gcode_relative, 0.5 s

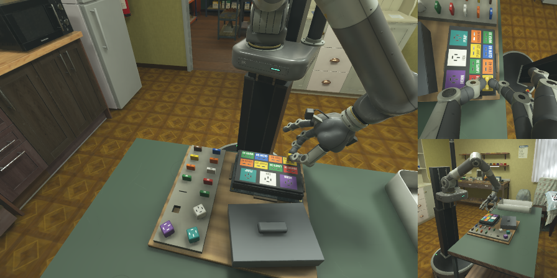R 381 263 107, 8 -51 -86, -95 -30 9, 2, tips 0 -14 175, 30 94 177, 0 11 177, -30 94 177. Base. Camera 898 282 580, -61 -41 -68, -54 84 -1

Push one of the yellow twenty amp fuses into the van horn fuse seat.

G91 G1 X-1.0 Y0.4 Z-9.2 A0.0 B0.0 C0.5 S0.0
